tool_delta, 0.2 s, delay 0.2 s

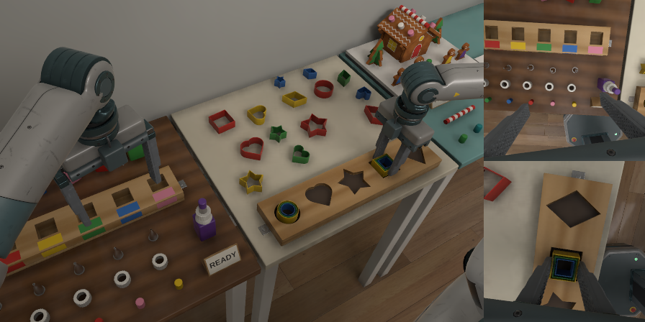R 377 822 668, 0 100 0, 49 0 -87, 46. L -200 612 417, 0 100 0, 76 0 65, 128. Base. Camera 865, 1 78 63, 100 -2 0

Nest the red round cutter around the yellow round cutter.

R501499495500500500510 L500500500 B500500500
